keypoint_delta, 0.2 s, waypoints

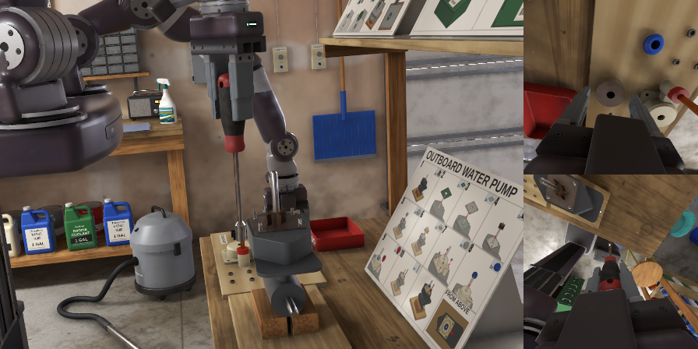R -47 101 806, -2 100 0, 68 1 -73, 32. L 28 479 1359, 1 100 0, -99 1 -14, 72. Base. Camera 533, -2 23 97, 100 7 0

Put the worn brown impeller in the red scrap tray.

R500500500506499492493499506 L500461491513499502485500498 B500500500
